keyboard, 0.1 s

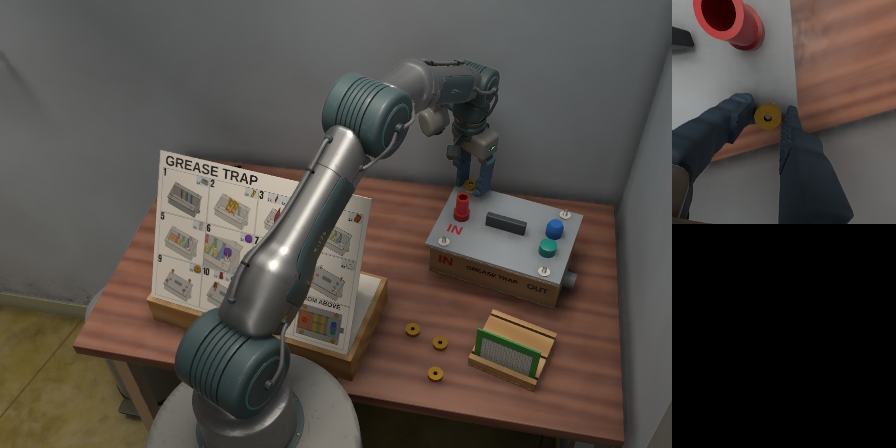R 214 1058 1139, 0 100 0, -66 0 75, 35. Base. Camera 1197, -4 72 69, 100 6 0

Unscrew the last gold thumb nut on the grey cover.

> d1 s1 e1 x12
